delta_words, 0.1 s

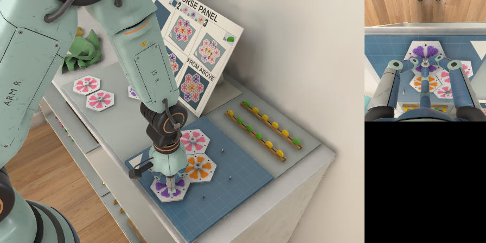R -34 729 471, 2 100 0, -13 1 99, 15, tips 0 -15 146, 14 8 146, -14 7 146. Base. Camera 776, 0 73 68, 100 1 0

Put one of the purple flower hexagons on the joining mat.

R down 4 tipaway 0 close 15t500510495i488493494m513492492 B500500500
